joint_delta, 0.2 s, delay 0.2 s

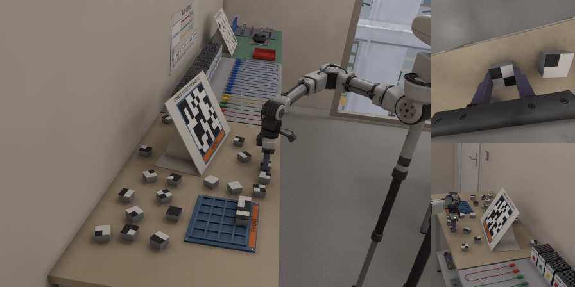R joints 57 92 -100 104 90 -80 -122, 731 -47 30, -1 0 -100, 19 98 0, 40. Torso joints 680. Base. Camera 1043 1294 818, -7 -88 -47, -100 4 7

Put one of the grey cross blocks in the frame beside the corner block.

R477513522488520481509490 T507
